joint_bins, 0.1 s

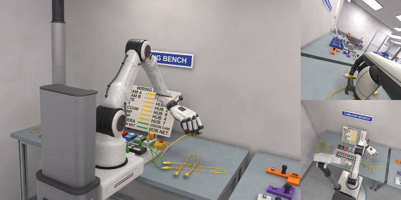R joints -4 32 103 -82 90 123, 594 -178 131, 10 -36 -93, -37 -88 30, 0, tips 24 51 154, 28 80 156, 9 64 89, -15 61 80, -31 59 72. Torso joints 573. Base. Camera -860 -716 671, 85 48 -22, 51 -86 6

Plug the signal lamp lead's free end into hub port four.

119 122 138 123 126 119 0 128 128 128 128 128 128 128 128 128 128 128 128 128 128 128 128 128 128 128
